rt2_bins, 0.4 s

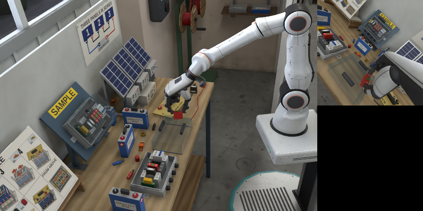R 583 -103 139, -1 -1 -100, 100 -7 -1, 22, tips 21 35 176, 22 94 178, 9 64 89, -14 61 79, -31 59 72. Base. Camera 660 1188 1102, 1 -81 -58, -99 5 -9

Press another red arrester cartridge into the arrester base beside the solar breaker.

0 159 191 138 128 129 109 241 128 128 128 128 128 128 128 128 128 128 128 128 128 128 128 128 128 128
